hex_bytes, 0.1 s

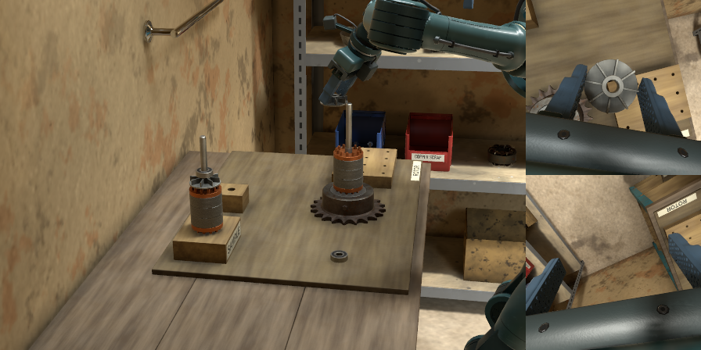R 472 385 1991, 0 100 0, -45 0 -89, 110. L 136 534 1764, -42 85 33, 61 0 79, 55. Base. Camera 1579, -1 38 93, 100 2 0

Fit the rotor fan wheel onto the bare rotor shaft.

8008008008008008000007C97716F97A280D885979800800800
